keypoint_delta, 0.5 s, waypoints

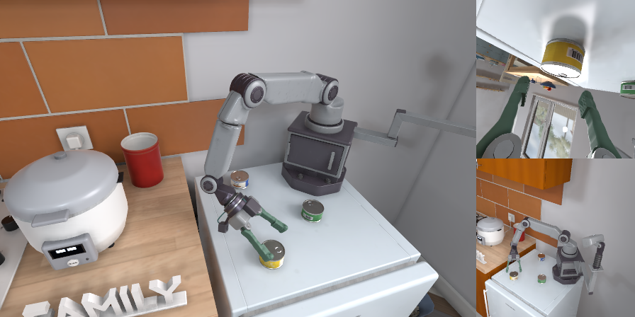R 102 553 443, 74 54 -40, 47 1 88, 86. Camera 627, 1 56 83, 100 -2 0

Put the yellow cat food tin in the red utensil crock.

R494462530438542504465542475
